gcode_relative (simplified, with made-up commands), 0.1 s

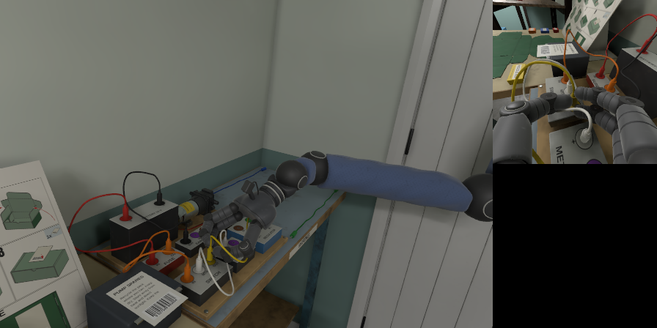R 882 -44 888, 57 65 -50, 75 -66 0, 1, tips 0 -15 159, 15 8 160, -15 9 158. Base. Camera 742 553 1304, 13 -94 -33, -98 -16 8

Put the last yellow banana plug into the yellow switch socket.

G91 G1 X-0.3 Y-0.5 Z0.0 A-2.4 B2.2 C0.0 S0.0
